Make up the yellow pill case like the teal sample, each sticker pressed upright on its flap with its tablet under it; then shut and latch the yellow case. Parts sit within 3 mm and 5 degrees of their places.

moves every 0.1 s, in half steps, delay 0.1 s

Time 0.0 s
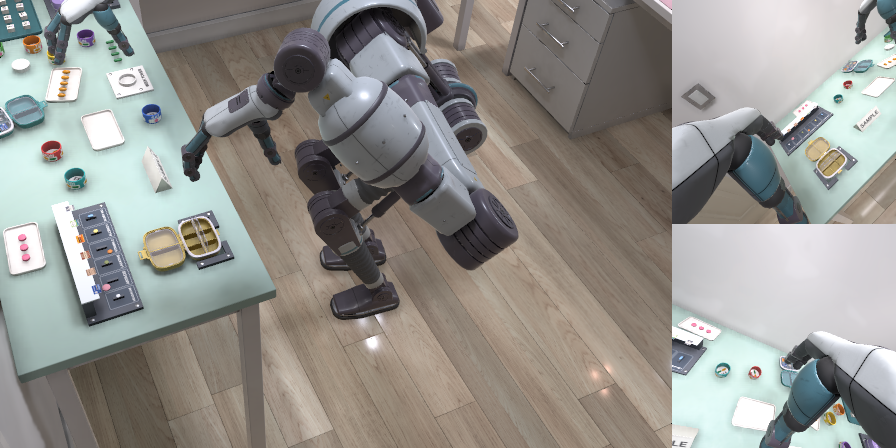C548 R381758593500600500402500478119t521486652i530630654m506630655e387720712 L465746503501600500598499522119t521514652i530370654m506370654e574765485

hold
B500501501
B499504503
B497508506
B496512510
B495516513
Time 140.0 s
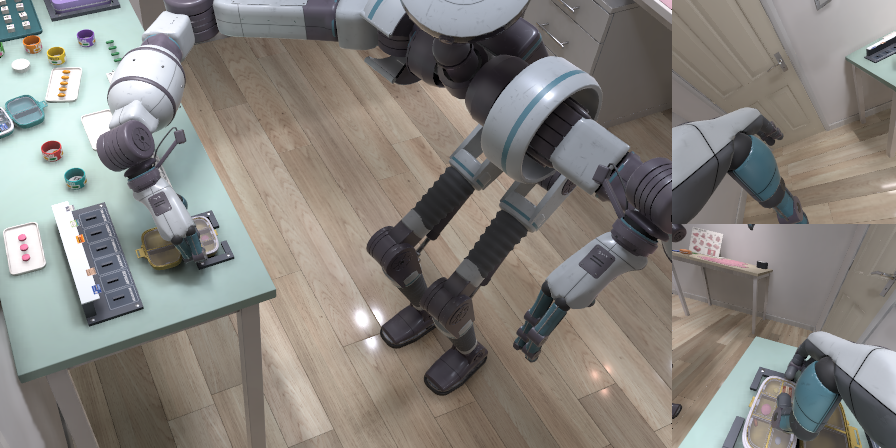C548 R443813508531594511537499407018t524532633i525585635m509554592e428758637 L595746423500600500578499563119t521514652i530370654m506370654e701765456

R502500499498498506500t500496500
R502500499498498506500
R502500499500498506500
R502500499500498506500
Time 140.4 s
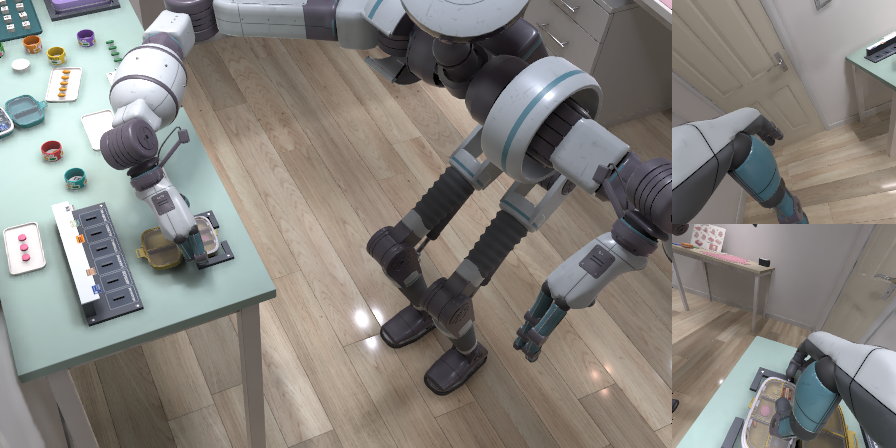C548 R443813508527596511538499407023t524528633i525589635m509554592e428757637 L595746423500600500578499563119t521514652i530370654m506370654e701765456

R502500499500496506500
R502500499
R502500499498498506500e499490498
R502500499498498506500
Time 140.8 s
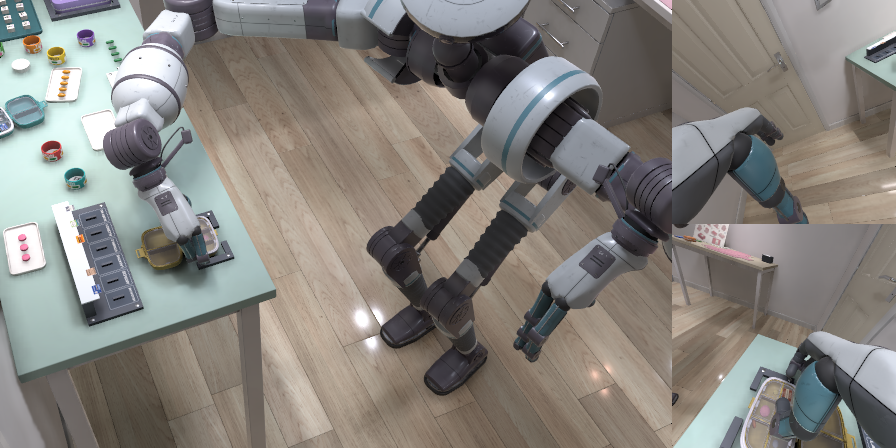C548 R444813508524597511540501408023t524528633i525589635m509554592e427756636 L595746423501600500578499563119t521514652i530370654m506370654e701765456

R502498499498498506500
R504500499500498506500
R504500499500498506500
R502500499500498506500
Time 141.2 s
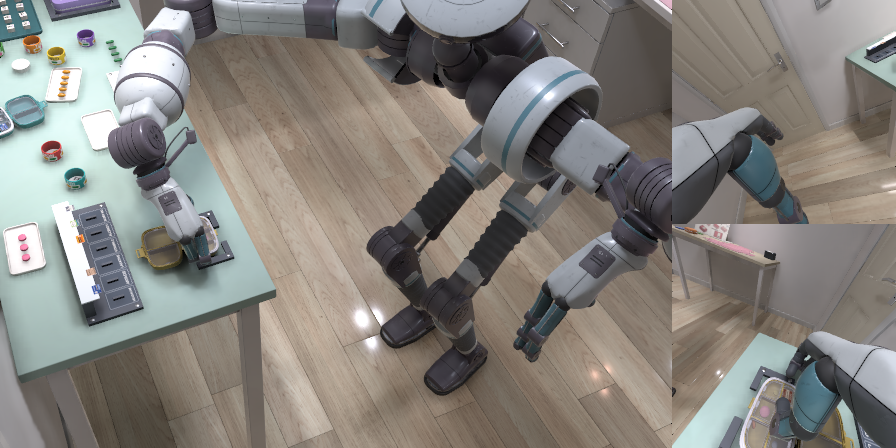C548 R444813508519598511541502409023t524528633i525589635m509554592e427755636 L595746423500600500578499563119t521514652i530370654m506370654e701765456

R502500499498498506500
R502500499498498506500
R502500499498498506500
R502500499500496506500
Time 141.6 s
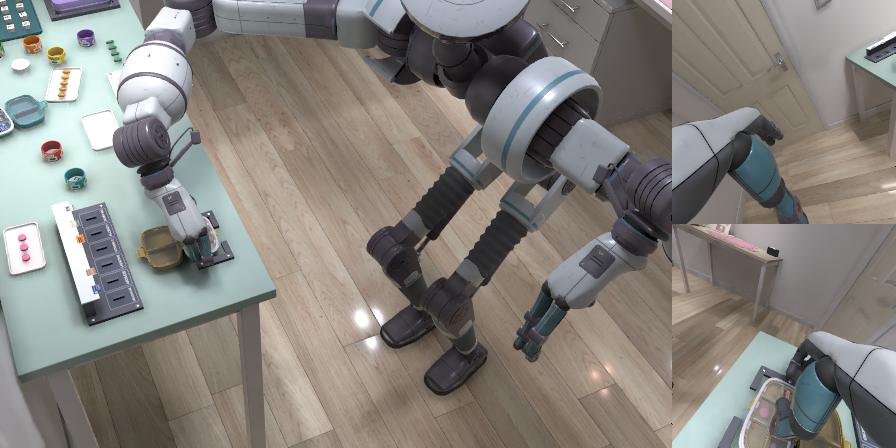C548 R444813507515598510542503409023t524528633i525589635m509554592e427754636 L595746423500600500578499563119t521514652i530370654m506370654e701765456

R502502499
R502502499501498504500
R502504499499498504500
R502506499499498504500
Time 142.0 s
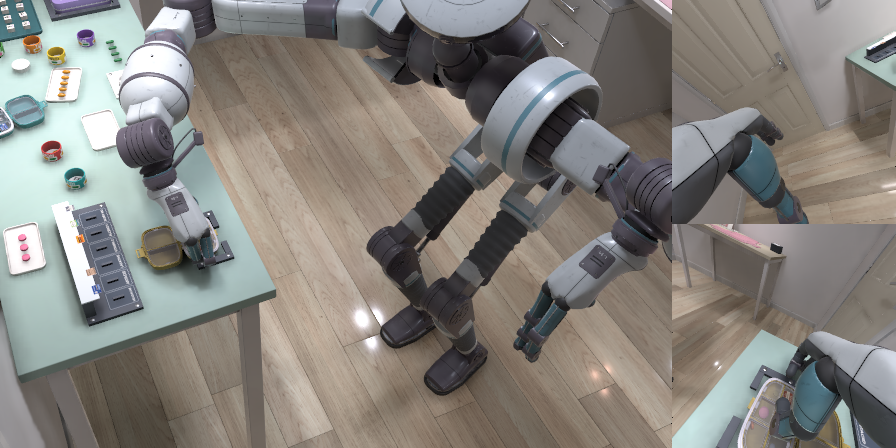C548 R445813507511599511544505410023t524528633i525589635m509554592e427754635 L595746423500600500578499563119t521514652i530370654m506370654e701765456

R500506500499500502500
R500502500
hold
hold
hold
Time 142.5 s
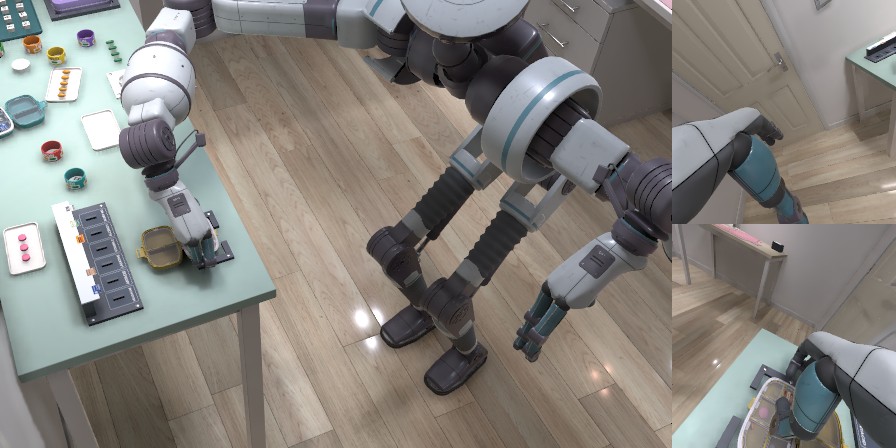C548 R445814507510599511544505410023t524528633i525589635m509554592e427754635 L595746423500600500578499563119t521514652i530370654m506370654e701765456

R500504500
R501506498
R501508498
R501506498
R502504499
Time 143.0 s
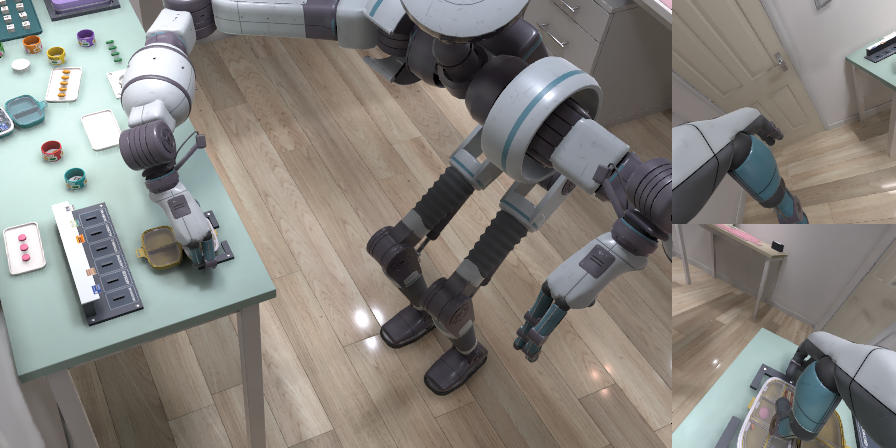C548 R445815507510599511544505410023t524528633i525589635m509554592e427754635 L595746423500600500578499563119t521514652i530370654m506370654e701765456

hold
hold
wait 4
R501504498
Rt500499501
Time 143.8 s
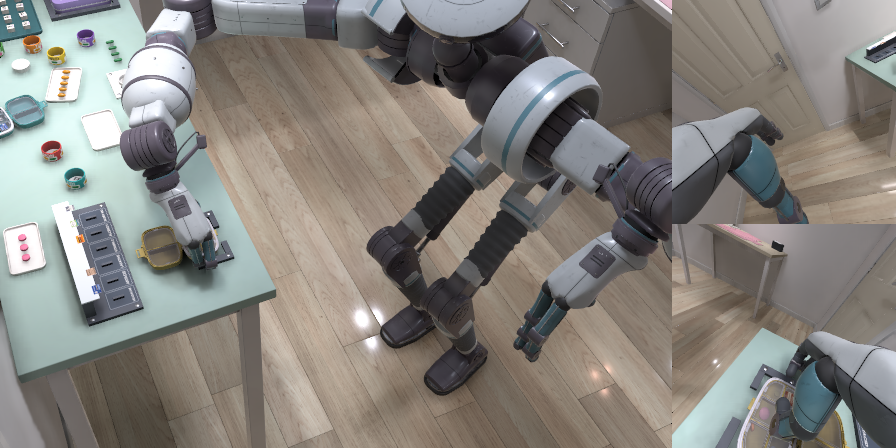C548 R445815506510599511544505410023t524528633i525589635m509554592e427754635 L595746423500600500578499563119t521514652i530370654m506370654e701765456

hold
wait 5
R499502502
R499496502
R499490498
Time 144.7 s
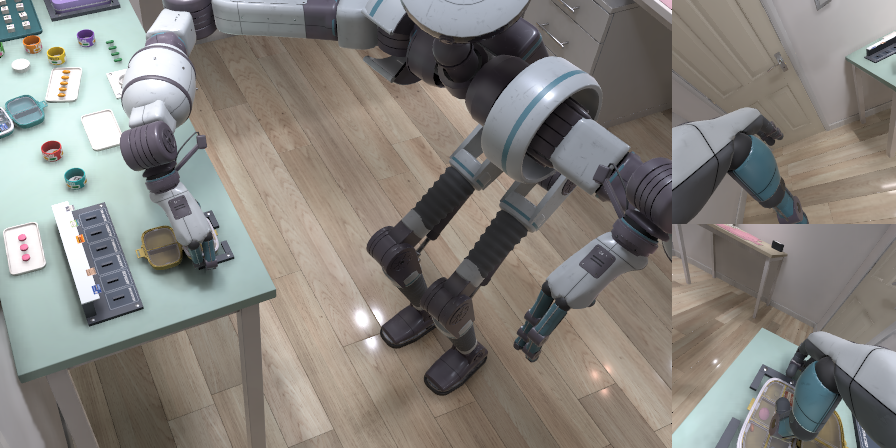C548 R445815506510599511544505410024t524528633i525589635m509554592e427754635 L595746423500600500578499563119t521514652i530370654m506370654e701765456

R499490487
R499496479
R499502481e497494481
R497506489t500500499
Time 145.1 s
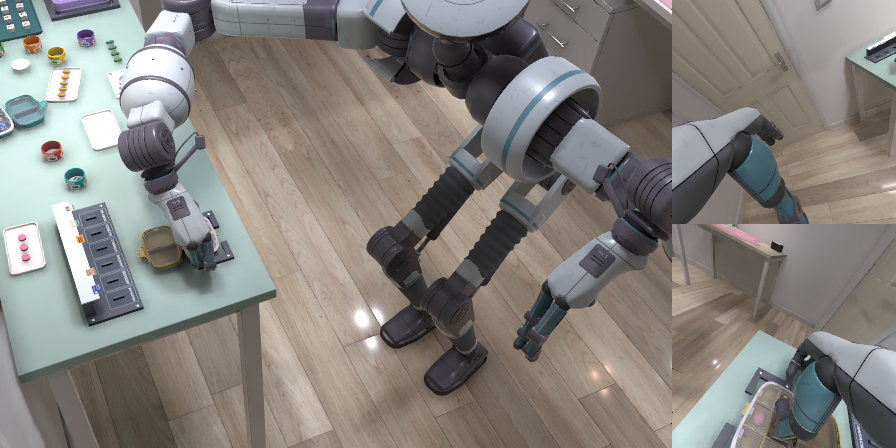C548 R445814503510599511544505410024t524527634i525589635m509554592e426754632 L595746423500600500578499563119t521514652i530370654m506370654e701765456

R497506497
R498508499
hold
R500504500
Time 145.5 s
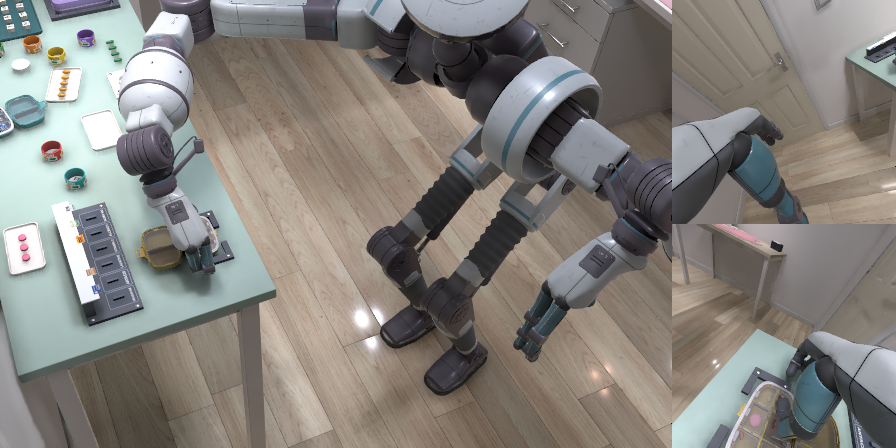C548 R444815503510599511544505410024t524527633i525589635m509554592e426754631 L595746423500600500578499563119t521514652i530370654m506370654e701765456

hold
Rt500500501
hold
hold
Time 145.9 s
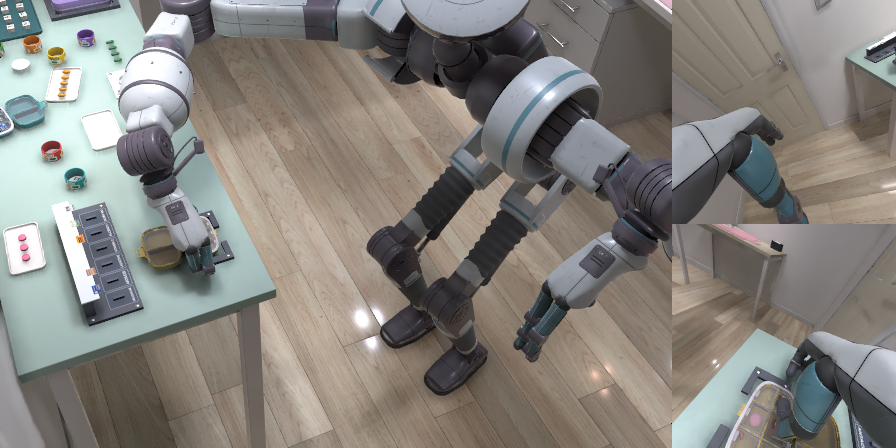C548 R444815503510599511544505410023t524528633i525589635m509554592e426754631 L595746423500600500578499563119t521514652i530370654m506370654e701765456

Rt500500501
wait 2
R499492502t500503500i500497500
R499480504t500507500i501493500
R487474511498500501500t500510500i501490500
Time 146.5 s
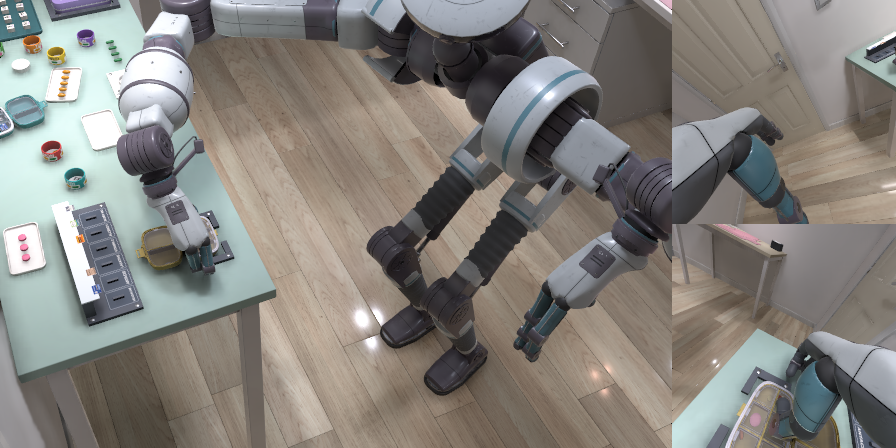C548 R444814503510599511544505410021t524529633i525587635m509554592e426753632 L595746423500600500578499563119t521514652i530370654m506370654e701765456

R470476519497502503500t501504499i501496499m500500499
R443480535494502507500t500496500i500499500m500500501
R422482545489502510500t500497500i500499500e510488556
R407484556489504510500t499500501i500497501m500500501
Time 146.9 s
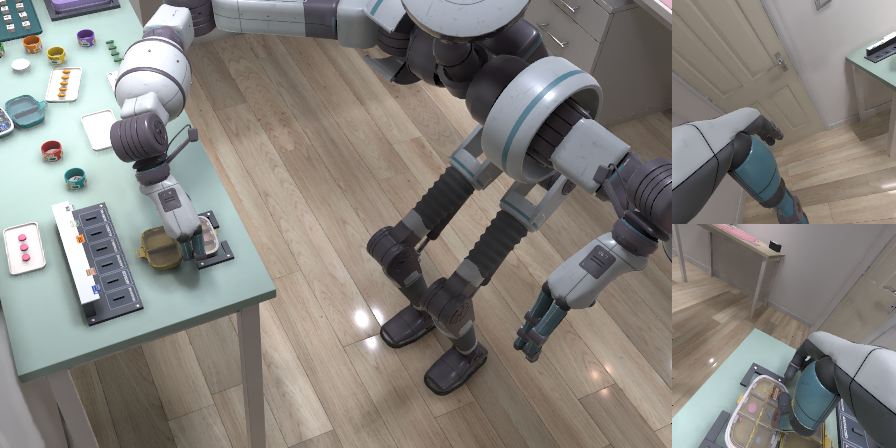C548 R436809508507599508543504410014t524533633i526581635m509554593e428752640 L595746423500600501578499563119t521514652i530370654m506370654e701765456

R402482557489504510500t500503500
R402482557489504511500t500505500
R403484555489504511500t501504498i501496498m500500499e517494554
R405484555489504511500t501510496i502490495m500500496e517492552
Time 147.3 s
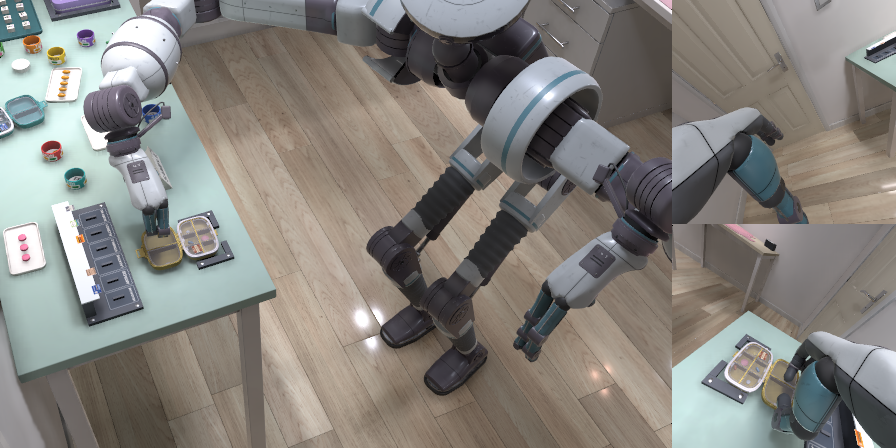C548 R416806519500600499540499408010t524536633i526578636m509554593e431751652 L595746423500600500578499563119t521514652i530370654m506370654e701765456

R403482555489504511500t500501500i500501500m499500500e514494541
R403486553491504512500t500500501i500501500m500500501e513500537
R399484544491504512500t499497502i499506503e508498523
R401490521494502509500
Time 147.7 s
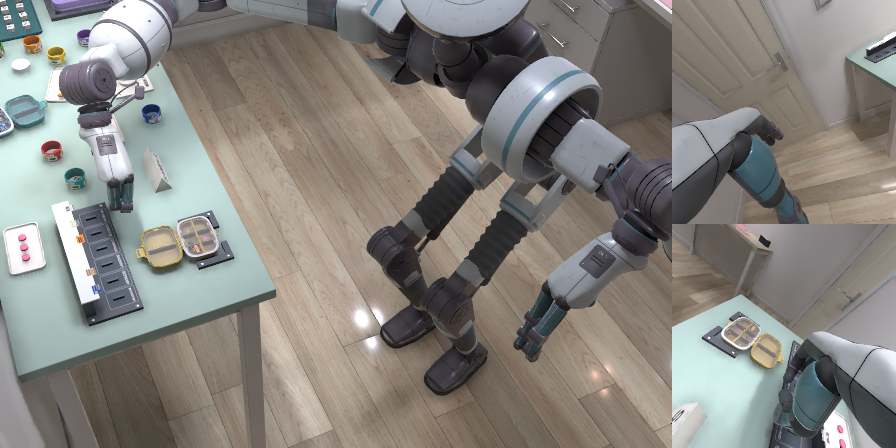C548 R396802530492599491538495408006t525539633i527576634m508554592e433751659 L595746423500600500578499563119t521514652i530370654m506370654e701765456

R407496498
R429502485
R454502486
R479502492
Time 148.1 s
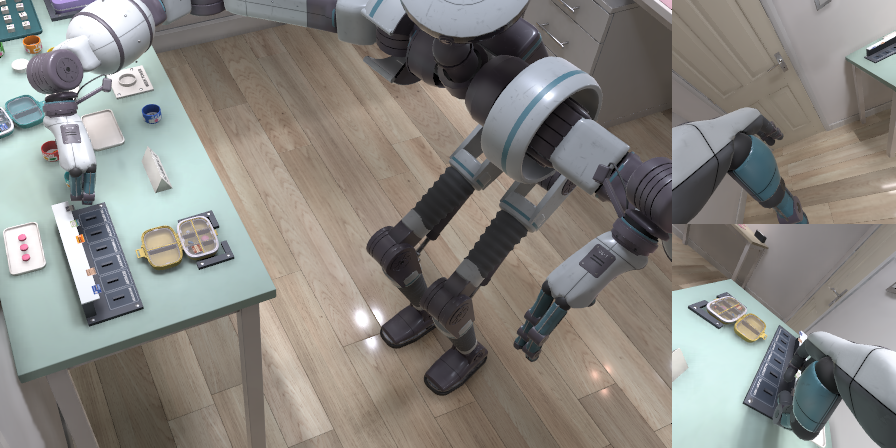C548 R379802530490599489538494408007t524538633i526578635m509554593e431752652 L595746423501600500578499563119t521514652i530370654m506370654e701765456

R494498498499502502500
hold
hold
R501502498
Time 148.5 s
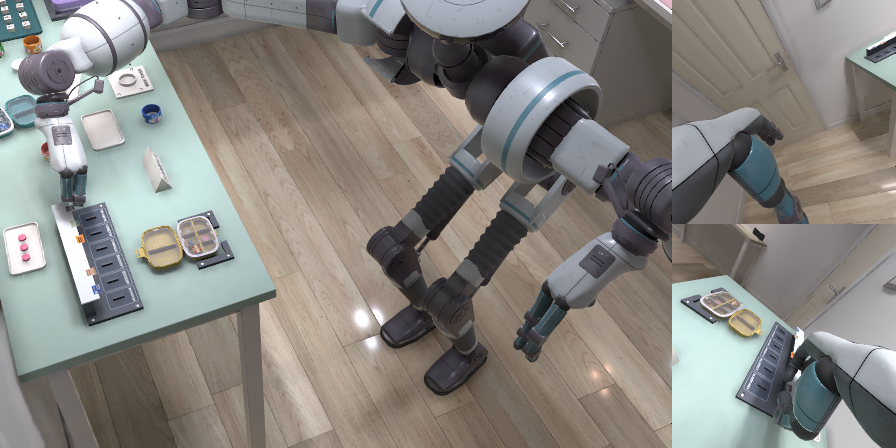C548 R377801530489599489537494407007t524538633i526578635m509554593e431752652 L595746423500600500578499563119t521514652i530370654m506370654e701765456

hold
hold
hold
R505506489t500502500i500499500
R506514477500498500500t500504499i500497499m500500499
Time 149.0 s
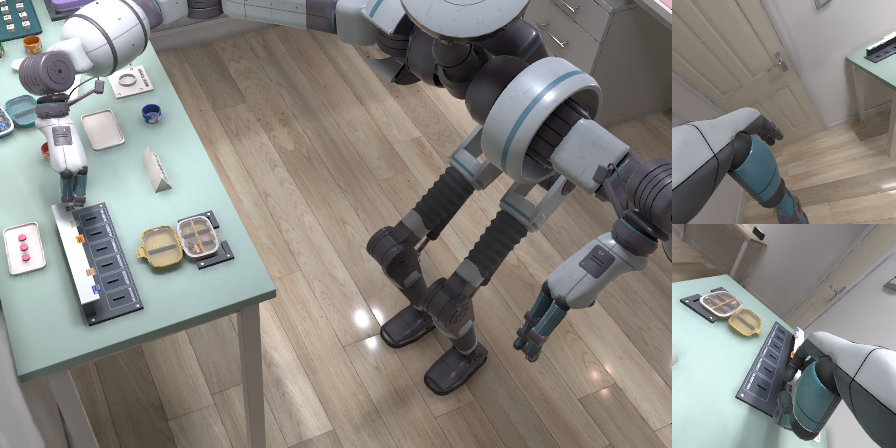C548 R377802530489599489537494407007t524538633i526578635m509554593e431752651 L595746423500600500578499563119t521514652i530370654m506370654e701765456

R503520472t500502500i500499500m499500500
R495520478t500502499i500498499m499500500e495500480
R493514488t501504499i501496499m500500497
R493508494t501506497i501494497m501500496
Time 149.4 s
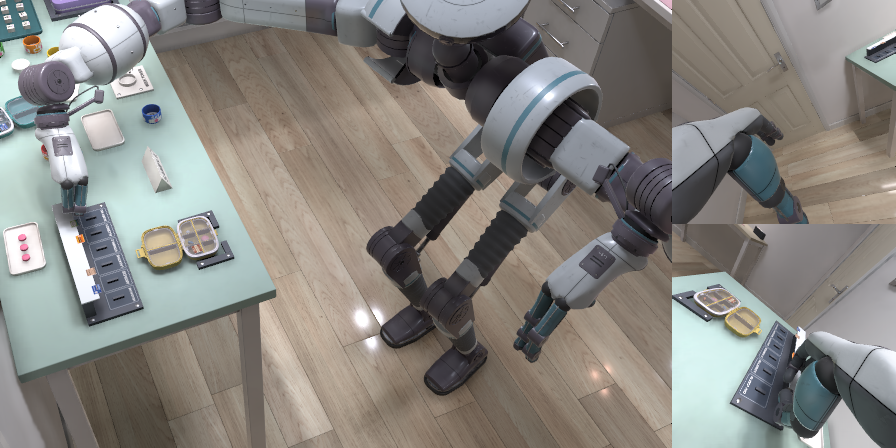C548 R378805525489599489538494408003t524541632i527576635m508554592e430753647 L595746423501600500578499563119t521514652i530370654m506370654e701764456

R494506498t500499501i500500501m500500501
Ri499503502m500500503
Rt499495503i499504502
Ri500502500
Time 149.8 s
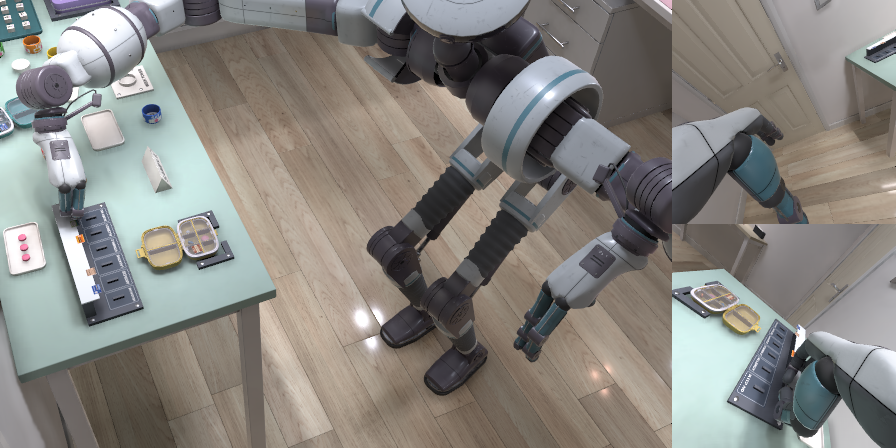C548 R377806524489599489538494408002t525542632i527575635m508554592e429753646 L595746423500600500578499563119t521514652i530370654m506370654e701765456

Rt499499501i500498500
Ri501495500
hold
Rt500502499i500500499
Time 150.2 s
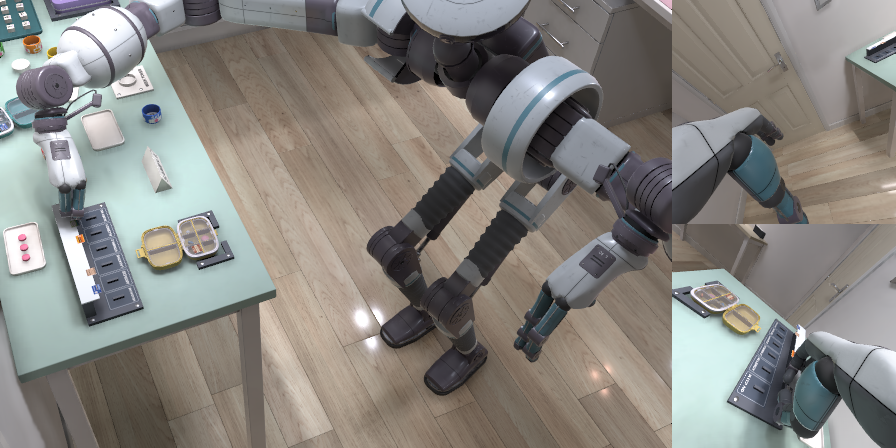C548 R377806524489599489538494408002t525541633i527573635m508554593e429753647 L595746423500600500578499563119t521514652i530370654m506370654e701765456

Rt500504499i500500499m500500497
Rm500499496
R500500500
R500496500m500500496
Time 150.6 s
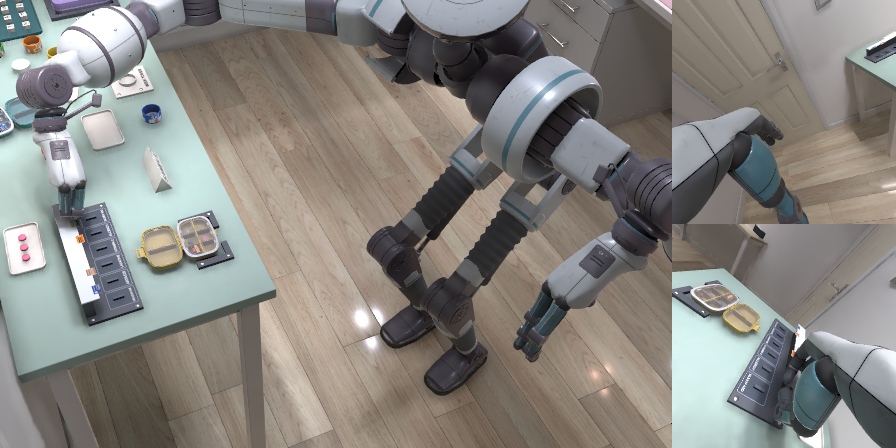C548 R377806524489599489538494408000t525544633i527573635m508554590e429753647 L595746423500600500578499563119t521514652i530370654m506370654e701765456

R501494498i500499500
R506490502m500501497
R511488505
R519486507t500501500i500499500
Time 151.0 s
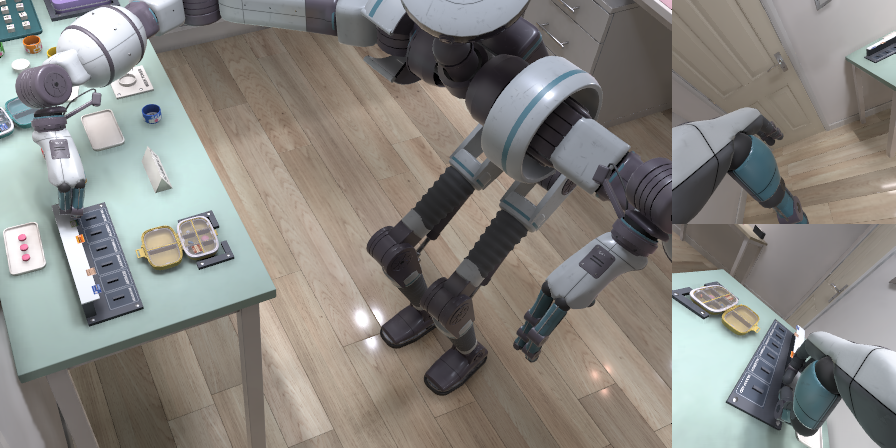C548 R377805524489599489538494408000t525545632i527572635m509554586e430753648 L595746423500600500578499563119t521514652i530370654m506370654e701765456

R530488506501500496500t500501501i500498501m500500507
R548496498504500491500t500501500i500499500m500500506
R566502486508502486500i500499500m500500502
R585508477511504480500t500502499i500498499m500500497e496494491
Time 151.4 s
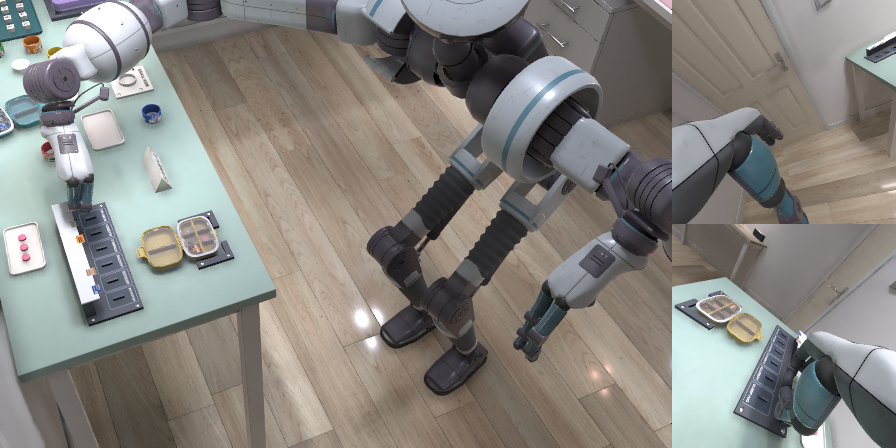C548 R385803525493599491537494407000t525546633i527571635m509554591e430752650 L595746423500600500578499563119t521514652i530370654m506370654e701765456

R598508474513504474500m500500496e495494486
R605508472512504472500m500500497e495498486
R607508472512504472500m500500498e496504484
R605510472513504474500e495508480
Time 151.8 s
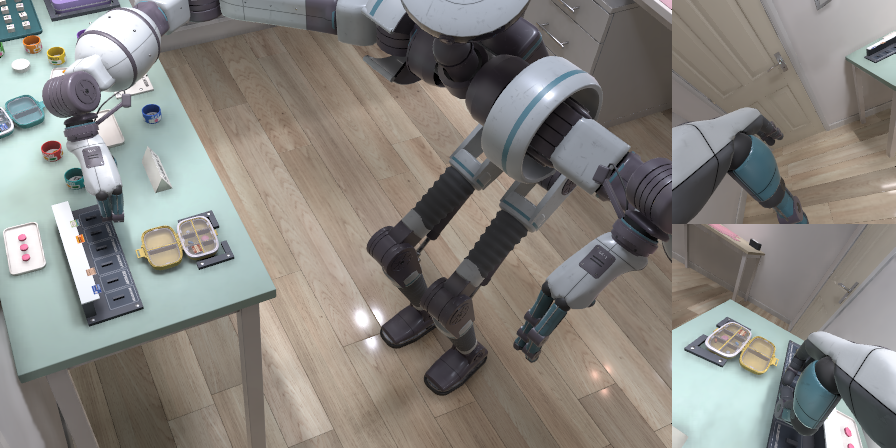C548 R406804520509600499534496406000t525546633i527570635m509554587e429752647 L595746423500600500578499563119t521514652i530370654m506370654e701765456

R604510474513502474500m500500499e495504480
R600512475511502474500e495506480
R593512477511504476500
R575520489509504482500
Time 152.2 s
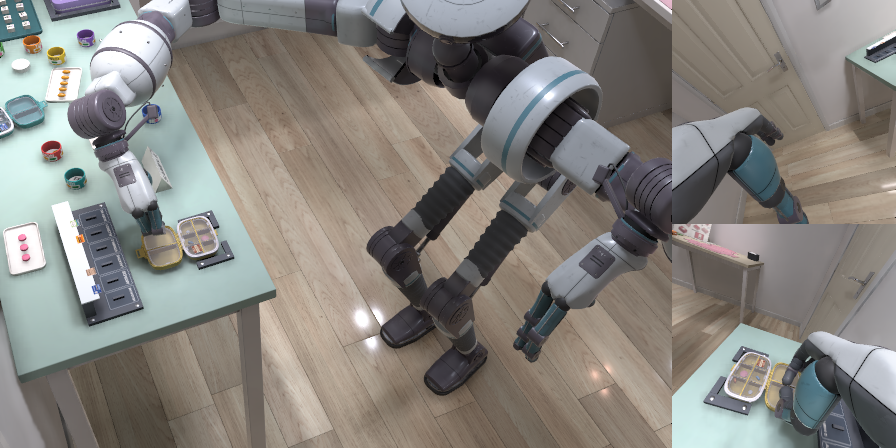C548 R427806515526596507531499405000t525546633i527570635m509555586e428753643 L595746423500600500578499563119t521514652i530370654m506370654e701765456

R558528501
R537528508499500496500
R525526509499500498500
R513516506
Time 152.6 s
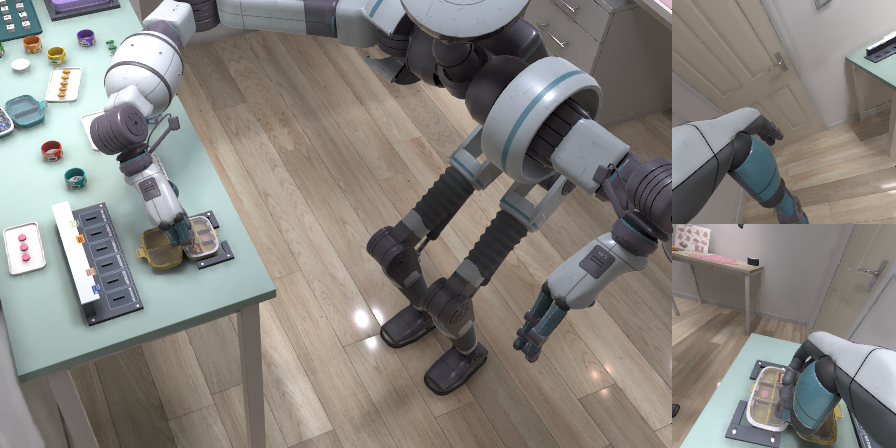C548 R438811515532594510530500405000t525546633i527570635m509555586e429756644 L595746423500600500578499563119t521514652i530370654m506370654e701765456

R504506501
hold
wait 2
R500502500500498500500i500499500
R498504499t499500500i500501500m500500503
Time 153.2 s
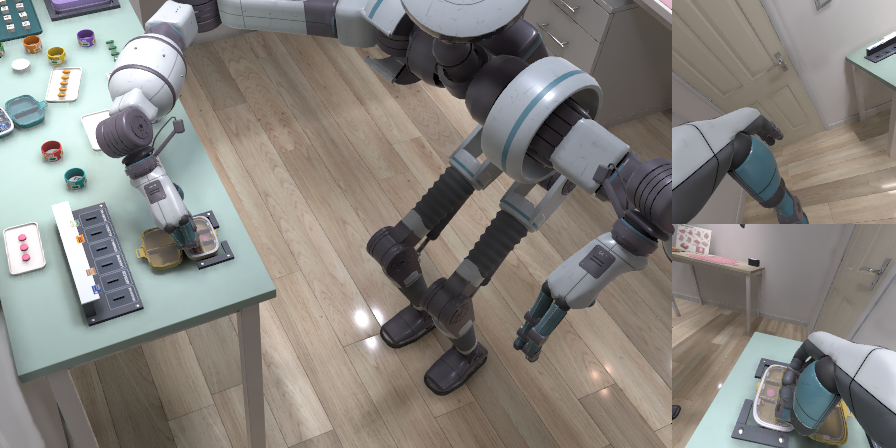C548 R439813515533594510530499405000t525546633i527570635m509555586e429756645 L595746423500600500578499563119t521514652i530370654m506370654e701765456

R498504499500498500500t500499500m500501504
R498504499i500502500m500502504
Rm500500503
Rt500499501m500500502
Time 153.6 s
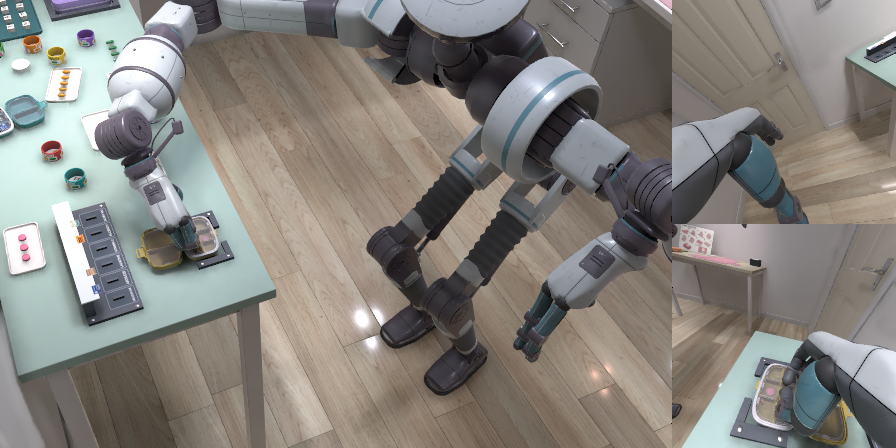C548 R439813515533594510531499405000t524545633i527572635m509556590e429757644 L595746423500600500578499563119t521514652i530370654m506370654e701765456

hold
Rm500500502
hold
Rm500499502
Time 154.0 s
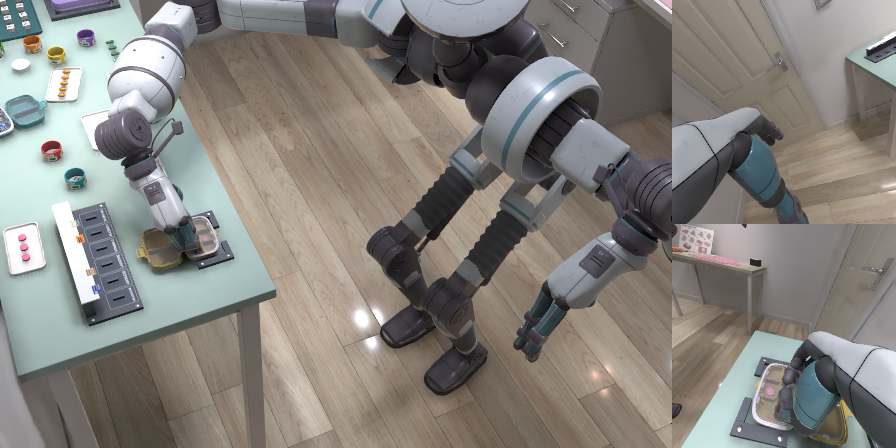C548 R439814515533594510531499405000t524544634i527572635m509555592e429757644 L595746423500600500578499563119t521514652i530370654m506370654e701765456

hold
hold
Rt500496499i499503500
Rt500494499i499506500
Rt500494500
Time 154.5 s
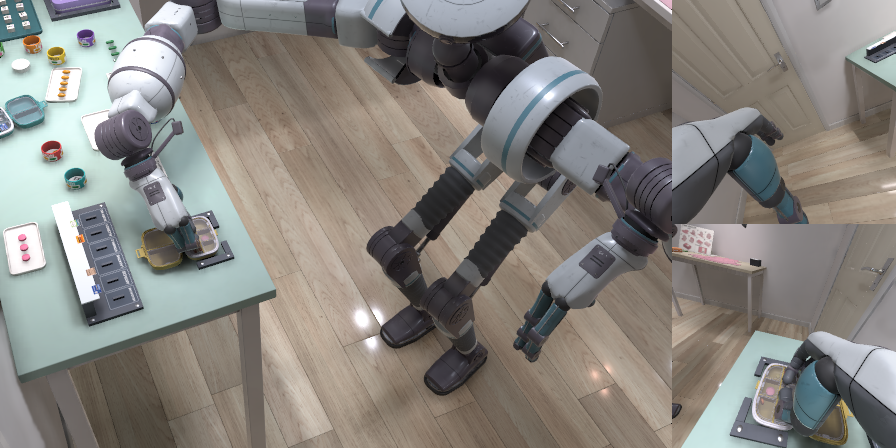C548 R439814515533594510531499405000t524543633i527573635m509554593e429757644 L595746423500600500578499563119t521514652i530370654m506370654e701765456

hold
hold
hold
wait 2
R502488501t500498500i500503500
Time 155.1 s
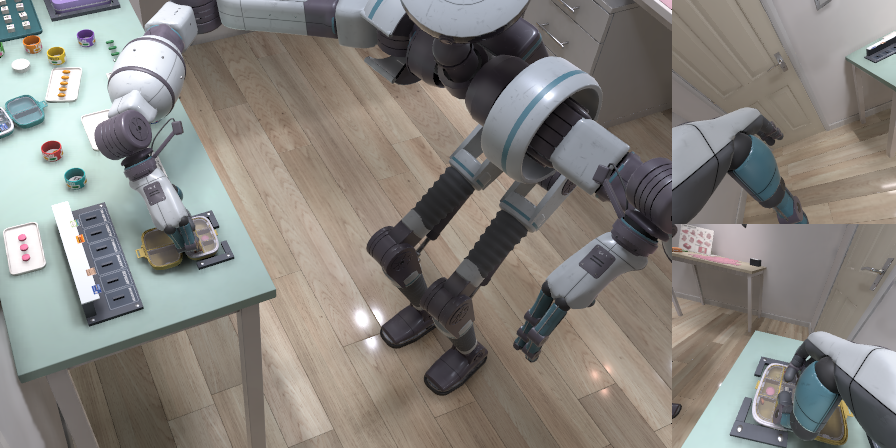C548 R439814515533594510531499405008t524538633i526578635m509554593e429757644 L595746423500600500578499563119t521514652i530370654m506370654e701765456

R501476498t500497500i500504500e499488498
R491470487497498505500t500497500e496482491
R479474470493498513500e494486478
R463478445488496522500e490488460
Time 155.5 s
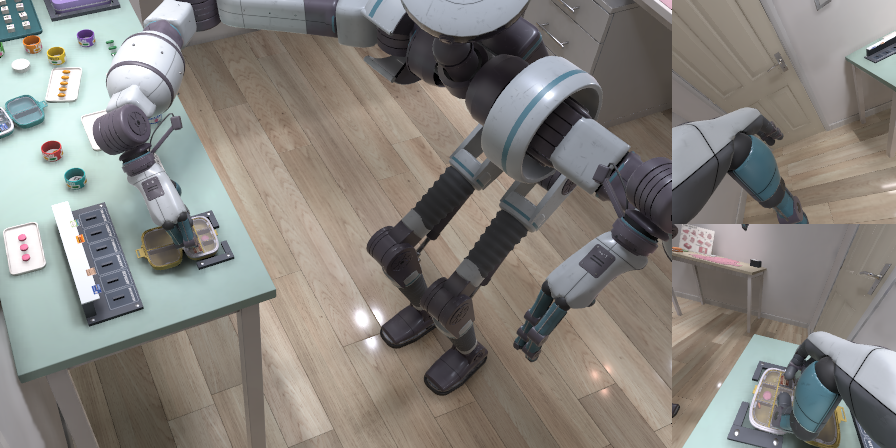C548 R438809514530595509532499405012t524536633i526582635m509554593e429755644 L595746423500600500578499563119t521514652i530370654m506370654e701765456

R448480424485496531500e488488445
R438478413483496535500e487484439
R437476411482496537500e490486444
R434478414482496539500e492488444
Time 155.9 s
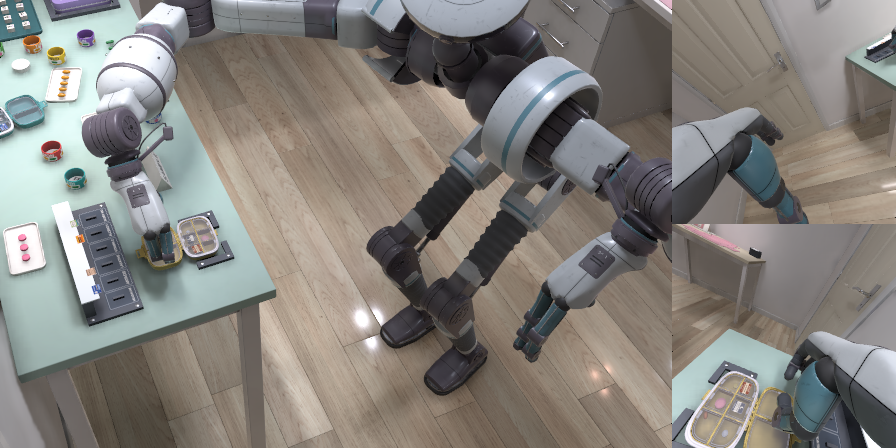C548 R425805496508600498535496407013t524535633i526582635m509554593e426751631 L595746423501600500578499563119t521514652i530370654m506370654e701765456

R431480418482496537500e494494445
R423488432487498526500e495498447
R417496447e497500448
R428500466497500505500
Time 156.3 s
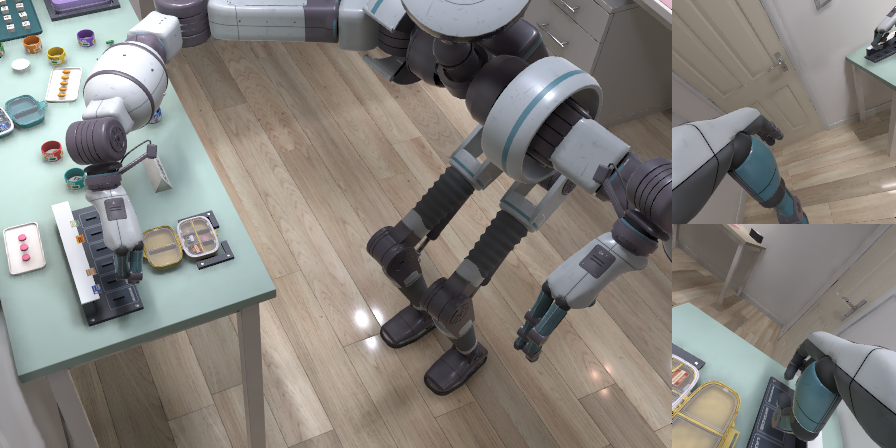C548 R409802481491599490538494408013t524535633i526582635m509554593e425751619 L595746423501600500578499563119t521514652i530370654m506370654e701765456

R451500481
R477500494
hold
hold
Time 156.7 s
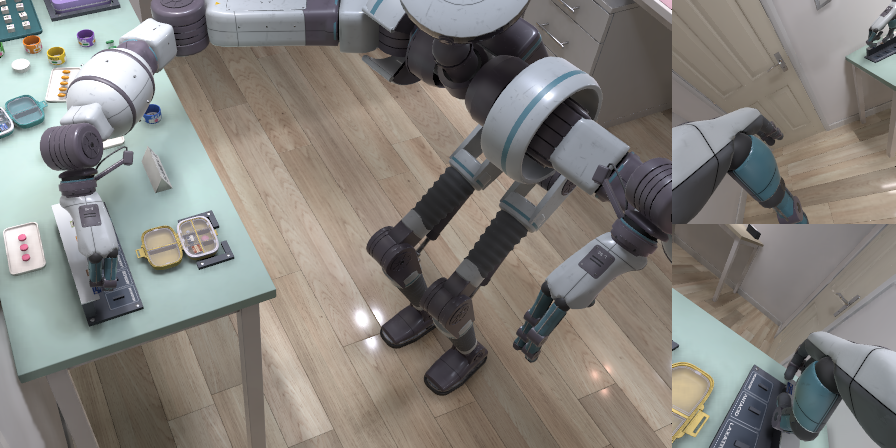C548 R402802479490599489538494408013t524535633i526582635m509554593e425751615 L595746423500600500578499563119t521514652i530370654m506370654e701765456

hold
hold
R501506488500502500500t500501500
R504512476t500503499i500497499m500500499
R501518473t500502500i500499500
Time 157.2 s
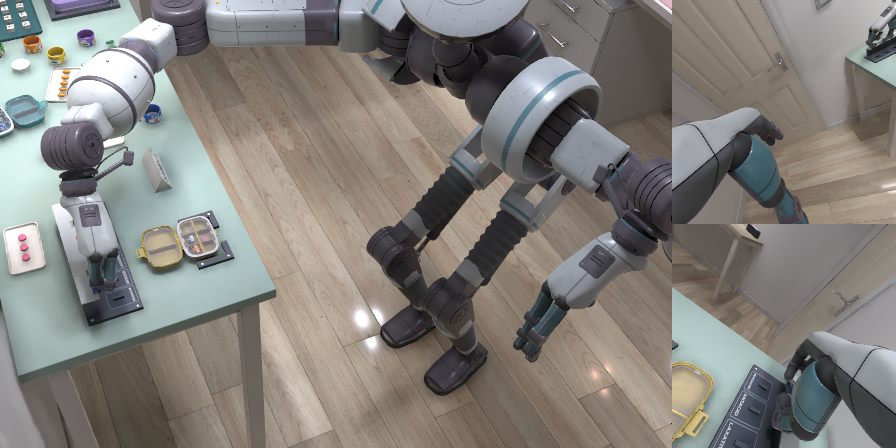C548 R402802477489599489538494408012t524535633i526582635m509554593e425752613 L595746423500600500578499563119t521514652i530370654m506370654e701765456

R494518482t500501499i500498499
R489512489t501505498i501495498m500500497
R489506493t501509496i501491496m500499496
R495502497t501509497i501491497
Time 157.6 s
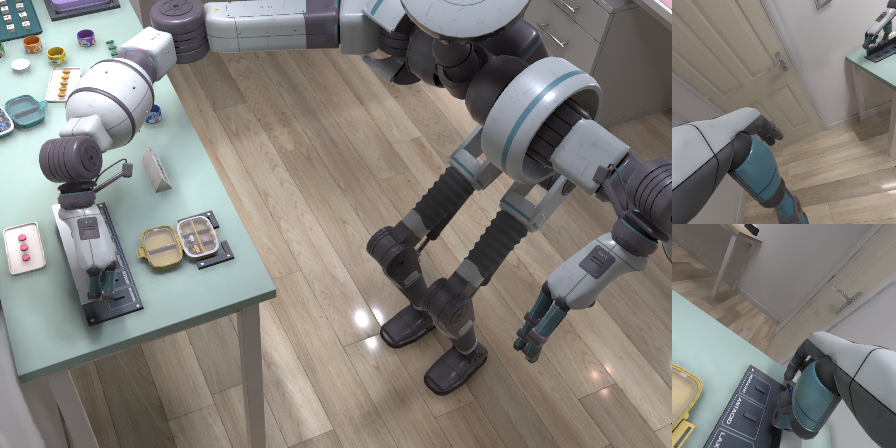C548 R401806474490599489538494408006t525539632i527578634m509554591e425753610 L595746423501600500578499563119t521514652i530370654m506370654e701765456

Rt499497501i499502502m500500503
Rt499495503i499506504m500500503
Rt499494503i499507503
R500502500t499497501i499505502m500501501
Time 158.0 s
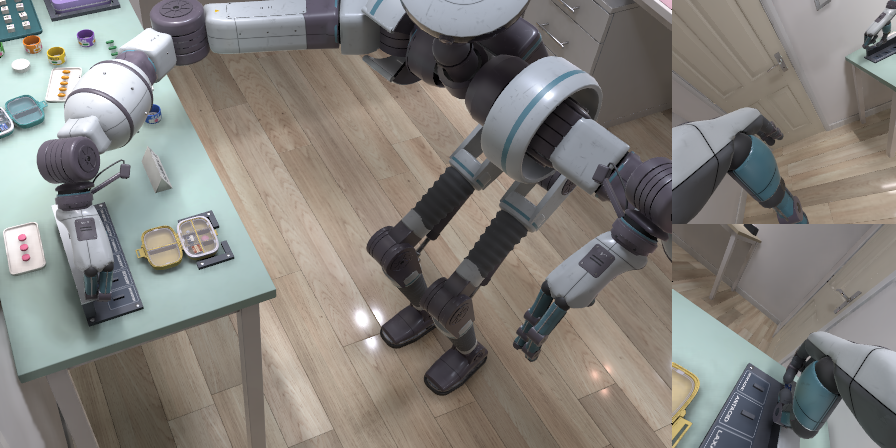C548 R401806474489599489538494408006t524538633i527576634m509554592e425753610 L595746423500600500578499563119t521514652i530370654m506370654e701765456

hold
Ri500501500
hold
Rt500504500i500496500
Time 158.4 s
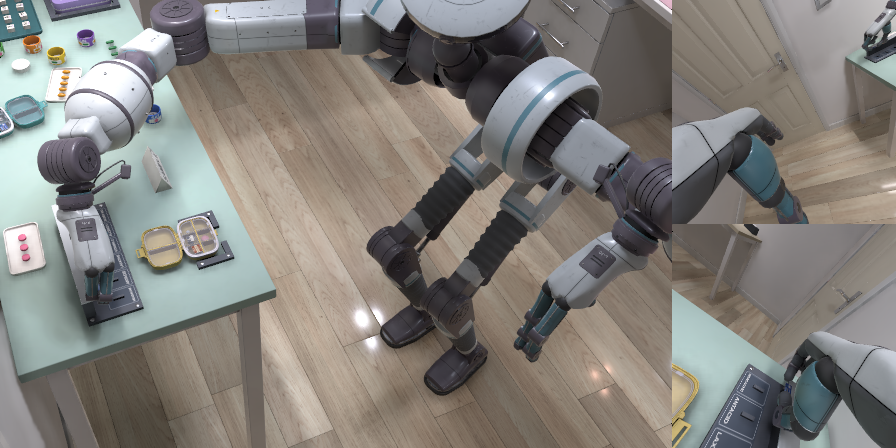C548 R401806474489599489538494408009t524537633i526580635m509554593e425753610 L595746423500600500578499563119t521514652i530370654m506370654e701765456

Ri500495500
hold
Rt500503500i500497500
Rt500498500i500499500
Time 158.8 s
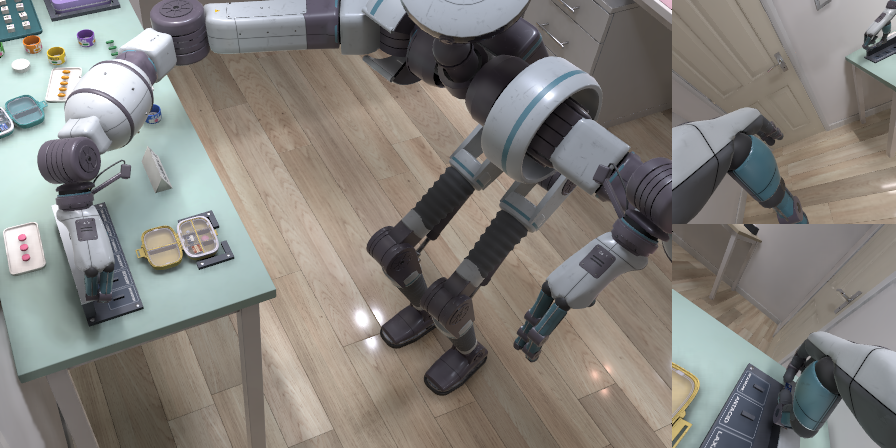C548 R401806474489599489538494408004t524541633i526576635m509555593e425753610 L595746423500600500578499563119t521514652i530370654m506370654e701765456

Rt500499499i500499499m500500497
R498500499t500500499i500497499m500499496
R498496499t500501500
R501492502m500500496
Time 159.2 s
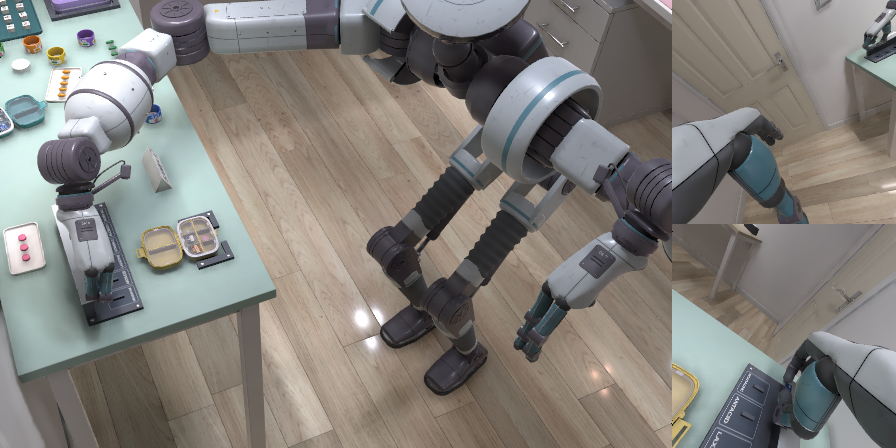C548 R401806473489599489538494408004t524540632i527575635m509554590e425753610 L595746423500600500578499563119t521514652i530370654m506370654e701765456

R505488503t500501500
R513486507t500501500i500499500m500501497
R520486511e499488518
R527490524503500495500t500502500e500490525
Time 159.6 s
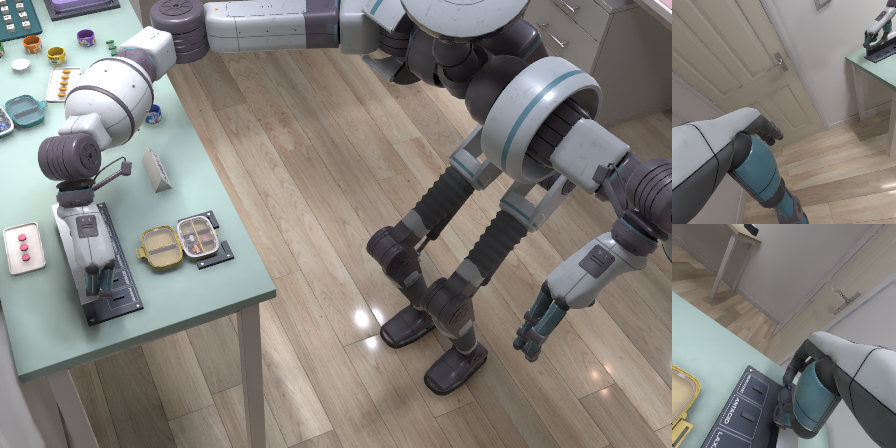C548 R402803475489599489538494408003t524541633i527573635m509555586e425752612 L595746423500600500578499563119t521514652i530370654m506370654e701765456

R530496541506502487500i500499500e499492535
R536504561509502482500e500502546
R544510578511502476500i500498500e503504561
R549510588513504473500e505504567
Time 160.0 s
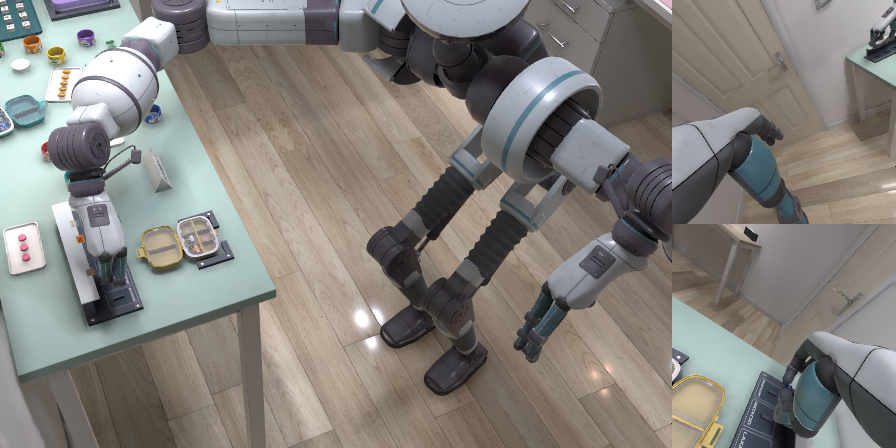C548 R409803484498600493536495407002t524542633i527573635m509555586e425751621 L595746423500600501578499563119t521514652i530370654m506370654e701765456

R552512592514504471500e506506570
R552510592515504469500i500500499m500500501e509508569
R552510592515502469500e511508567
R551510590516502471500m500500502e512506563
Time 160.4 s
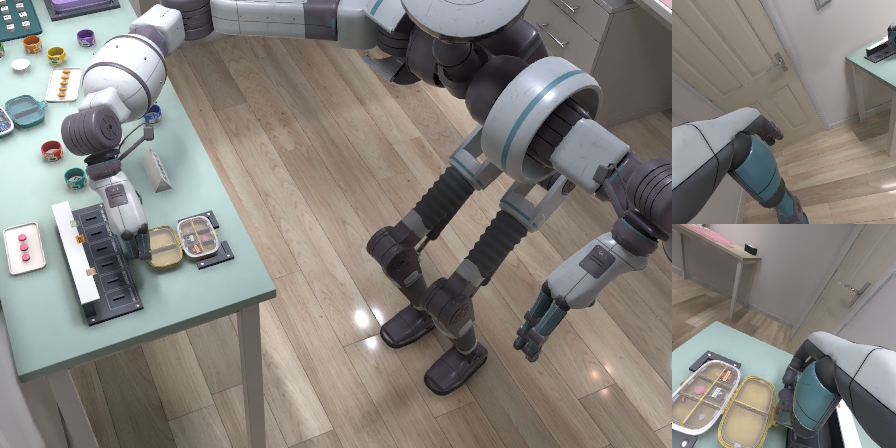C548 R421805503517598502532497405001t524542633i527573635m509555586e427753636 L595746423500600501578499563119t521514652i530370654m506370654e701765456

R548514585516502471500i500499500m500500502e513508559
R546518570512502476500i500498500e513512551
R541526548506502485500t500502500e511510538
R534528530i500499500m500500499
